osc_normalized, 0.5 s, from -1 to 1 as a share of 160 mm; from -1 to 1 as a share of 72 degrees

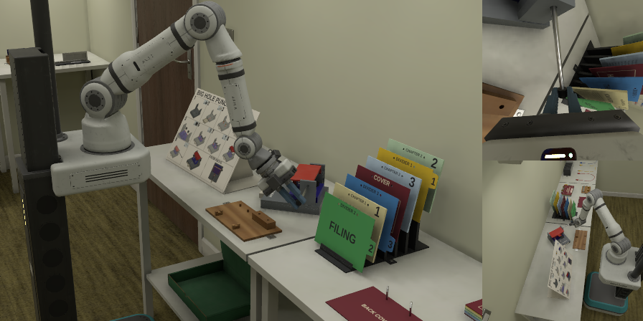R 511 -401 96, 51 -48 -72, 53 -49 70, 16. Base. Camera -389 -1879 850, 41 85 -34, 90 -43 0

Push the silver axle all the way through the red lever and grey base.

[0.052, 0.056, -0.004, 0.000, 0.000, 0.000, 0.84, 0.000, 0.000, 0.000]
